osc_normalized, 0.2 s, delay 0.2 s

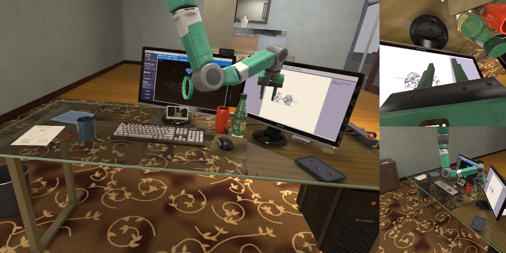R -440 -188 220, -8 -30 -95, 97 -26 0, 42. Base. Camera -103 968 528, 2 -92 -40, -100 -5 7

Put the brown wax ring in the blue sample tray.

[0.000, -0.001, -0.044, 0.000, 0.000, 0.000, 0.23, 0.000, 0.000, 0.000]
